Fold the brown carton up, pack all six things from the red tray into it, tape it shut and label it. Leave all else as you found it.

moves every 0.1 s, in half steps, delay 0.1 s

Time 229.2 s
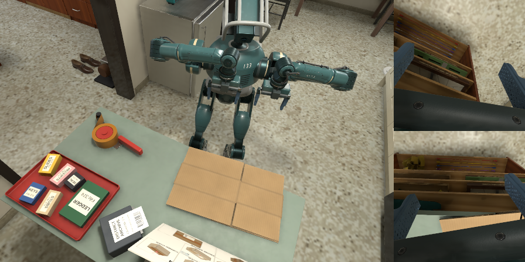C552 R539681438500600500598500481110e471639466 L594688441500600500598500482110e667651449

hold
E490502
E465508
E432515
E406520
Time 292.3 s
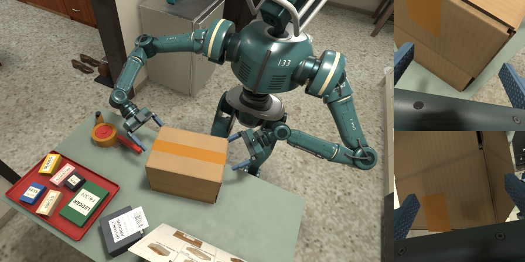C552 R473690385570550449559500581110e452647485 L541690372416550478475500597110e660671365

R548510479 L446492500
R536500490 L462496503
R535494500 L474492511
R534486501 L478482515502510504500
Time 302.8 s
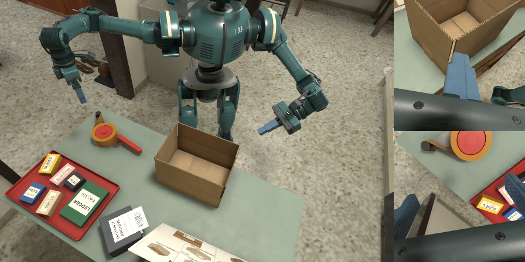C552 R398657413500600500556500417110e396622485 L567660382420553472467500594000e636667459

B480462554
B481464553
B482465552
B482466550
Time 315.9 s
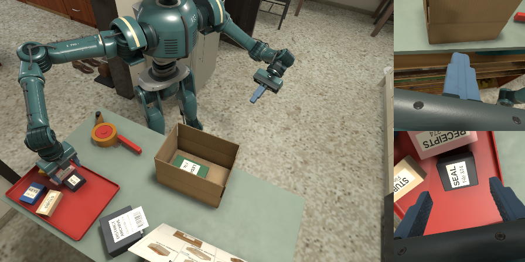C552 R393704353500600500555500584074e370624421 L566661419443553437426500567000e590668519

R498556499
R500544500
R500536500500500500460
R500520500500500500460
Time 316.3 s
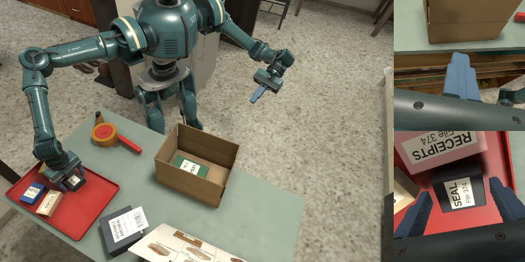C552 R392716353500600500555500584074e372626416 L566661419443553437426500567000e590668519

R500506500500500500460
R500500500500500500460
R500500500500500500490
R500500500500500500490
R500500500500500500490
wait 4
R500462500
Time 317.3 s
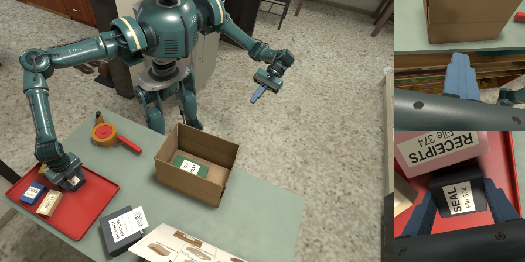C552 R392718352500600500555500584059e373626415 L566661419443553437426500567000e590668519

R504424501
R518400508500498500500
R537392514500496500500e485492527
R566402522502496501500e491500516
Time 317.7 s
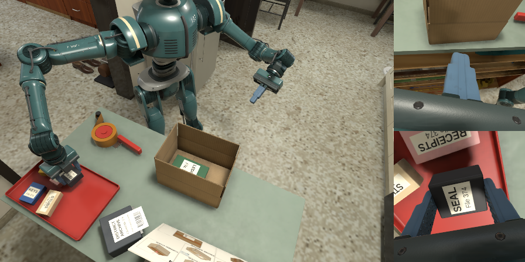C552 R394704353500600500554500584059e370623420 L566661419443553437426500567000e590668519

R591422530502494501500e501504498
R609438534500494500500e510504482
R614450538503494499500e516512471
R616454536503494499500
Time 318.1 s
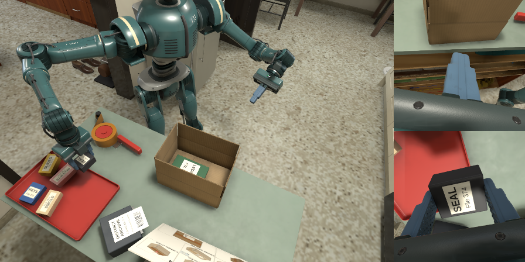C552 R413686359499600499551501586059e370624421 L566661419443553437426500567000e590668520

R615454536500492500500
R616454536500492500500
R615454536503494499500
R616456532503494499500
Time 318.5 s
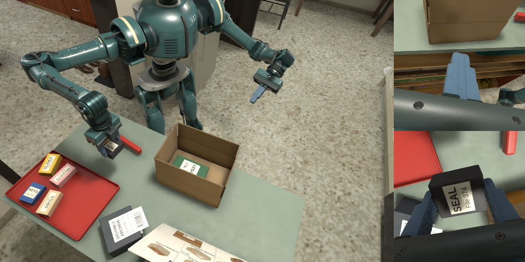C552 R438675367499600499547501588059e377627410 L566661419443553437426500567000e590667520

R620458525501494498500
R623466515500494500500
R625474503500494500500e611508431
R626482489e618498442
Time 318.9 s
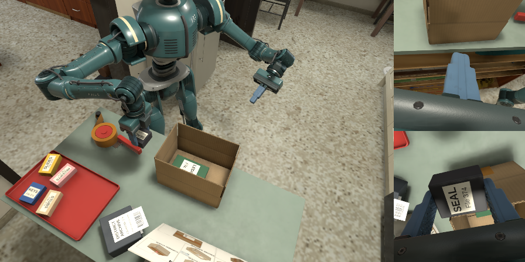C552 R465666372500600500543500590059e396631394 L566661419443553437426500567000e590667520

R625488478501498498500
R625494472501496498500e619488466
R625498466e621478479 Le499500502
R624500461498498499500e623480490
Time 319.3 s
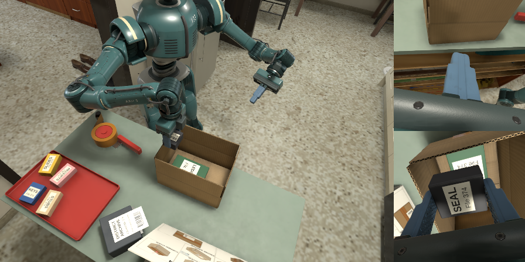C552 R493663368500600501540499592059e423630383 L566661419443553437426500567000e590668519

R624500463
R622500462498498499500
R612500466
R571502477
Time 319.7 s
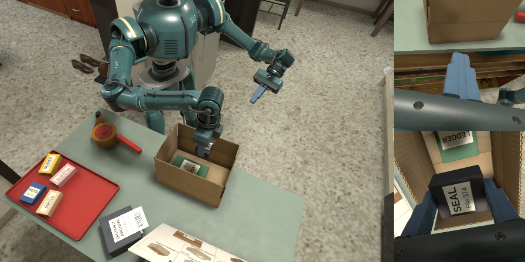C552 R521663361499600501539499592059e452626384 L566661419443553437426500567000e590668519

R525502489
hold
hold
hold
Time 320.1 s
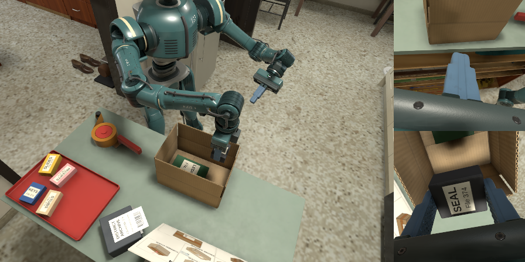C552 R530663358499600500539500592059e463624387 L566661419443553437426500567000e590668519

hold
R499550497
R499602497
R501622498e486556498
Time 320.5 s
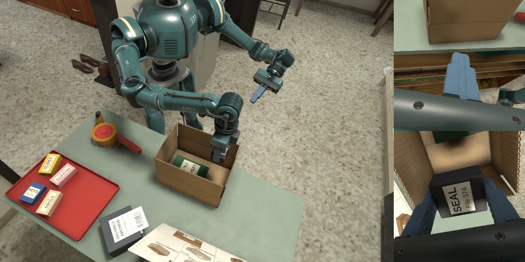C552 R530667358500600500539500592059e462626386 L566661419443553437426500567000e590668519

R503616499e491548501
R500616500e494550504
R500614500e499552508
R500602500e505546510
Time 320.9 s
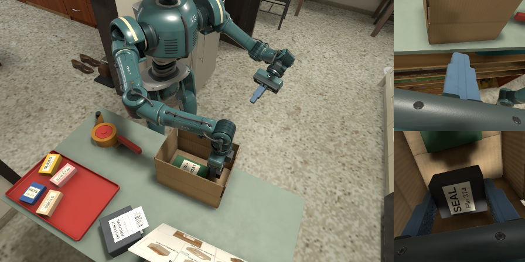C552 R530694358499600500538500592059e461638387 L566661419443553437426500567000e590668520

R503586499
R502566501
R500548500498500499510
R500524500
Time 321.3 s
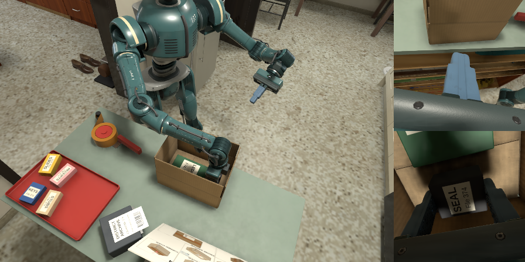C552 R530714358499600500538500592059e463647389 L566661419443553437426500567000e590667520

hold
hold
hold
hold
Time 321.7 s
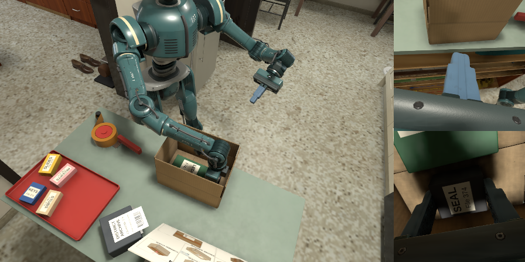C552 R530717358500600500538501592063e463649389 L566661419443553437426500567000e590667520

hold
hold
R500466500
R500428500
R500398500
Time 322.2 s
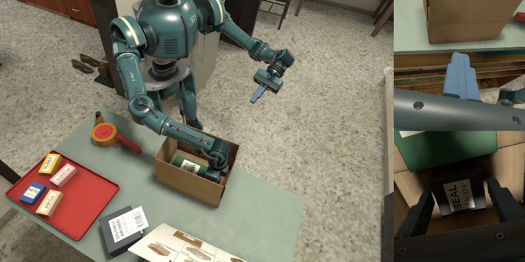C552 R530714358500600499538501592069e462648389 L566661419443553437426500567000e590667520

R497384501e490444486
R499376502e495440490
R495376503502500501500e498440493
R479384508502504501500
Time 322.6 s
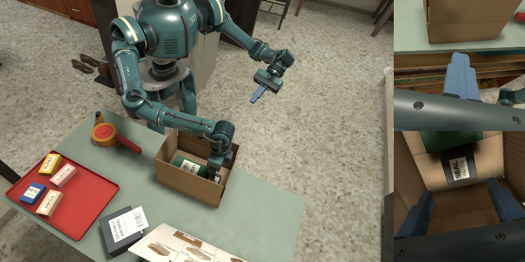C552 R530689358500600499539501592069e460636386 L566661419443553437426500567000e590667520

R455396515500508500500
R423432523500514500500
R395468531502518501500
R381492534502522501500
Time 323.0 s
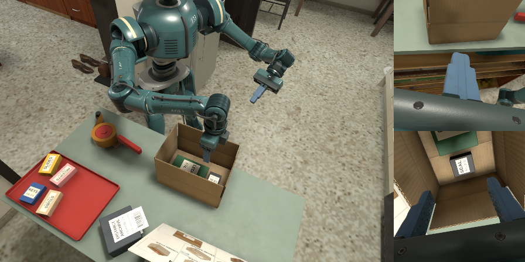C552 R520667361500600499544501590069e450628383 L566661419442553437426500568000e590668519

R381502536502524501490e375508503
R380506538502522501500e379504515
R380508538502522501500e378504525
R377508533502524501500
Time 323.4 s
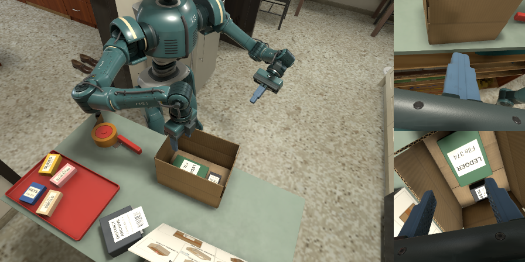C552 R494666369501600499559500581059e422630384 L566661419442553437426500568000e590668519

R378510525504526501500
R377514508504528501500
R380520488502532501500
R385524466502536501500
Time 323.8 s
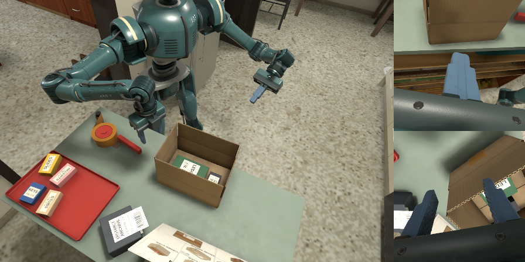C552 R467668373501600500573500568059e396630394 L566661419442553437426500568000e590668519

R389526453502538501500
R392528445499538502500
R392528445499538502500
R392528445500536500500
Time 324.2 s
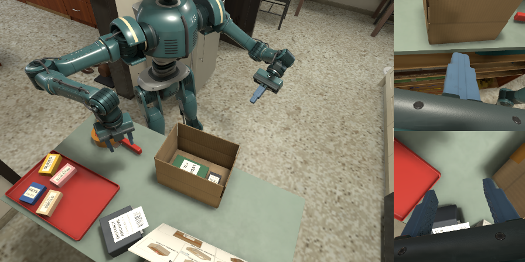C552 R442673364500600500590500544059e380628406 L566661419443553437426500567000e590668519

R392528443500536500500
R392526443500538500500
R392528443500538500500
R394532446500534500500
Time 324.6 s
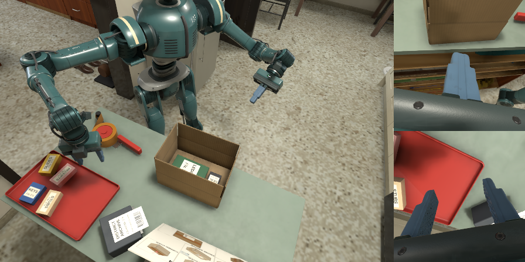C552 R418679352501600500599499517059e374626413 L566661419443553437426500567000e590668519

R395538447499532502500
R400546446497528501500
R404554447498522499500
R406560448500518500500
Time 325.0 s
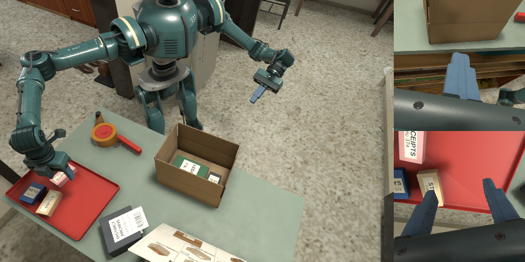C552 R394688340500600500600500492059e375626412 L566661419443553437426500567000e590668519

R413560452499516502500
R448538472
R486512491497502501500
hold
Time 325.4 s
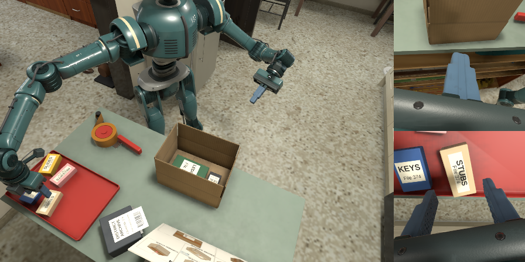C552 R376699331500600501598500481059e382631405 L566661419443553437426500567000e590668519

R503500499
hold
R503508499
R503540499
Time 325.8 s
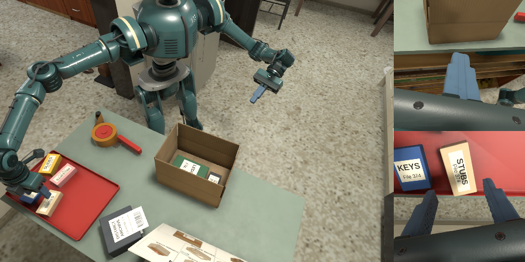C552 R376699331500600500598500481059e382631405 L566661419443553437426500567000e590668519

R504574499
R504574499
R500556500
R500540500
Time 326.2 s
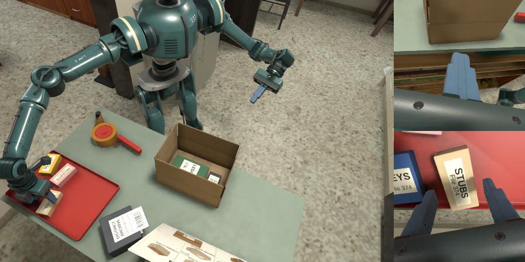C552 R377711331500600500598500481059e384634403 L566661419443553437426500567000e590668519

R500534500500500500460
R500522500500500500460
R500506500500500500460
R502498501500500500460
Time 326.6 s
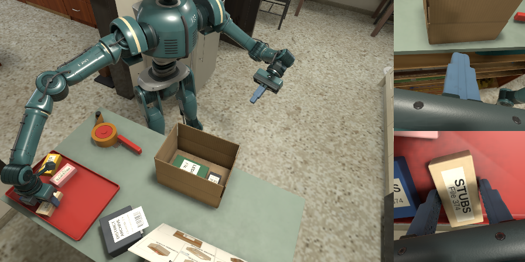C552 R377719331500600500598500481046e387637401 L566661419443553437426500567000e590668519

R500500500500500500490
R500500500500500500490
R500500500500500500490
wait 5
R502462501
